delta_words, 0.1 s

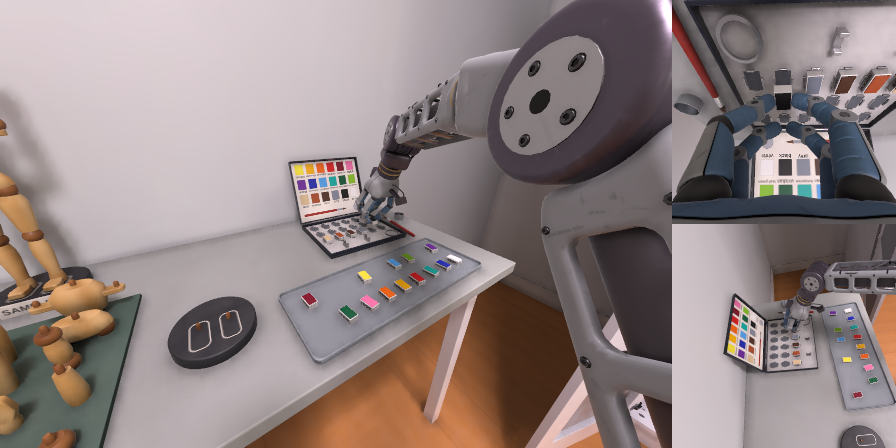R 103 248 640, -21 90 38, -87 0 -49, 15, tips 18 -16 146, 18 15 147, -18 10 145, -18 -11 145. Base. Head 18 24. Camera 303, 0 40 92, 100 0 0

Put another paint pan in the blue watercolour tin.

R down 10 tipaway 0 close 15t500504498i500494498m500500500r500500500 B500500500
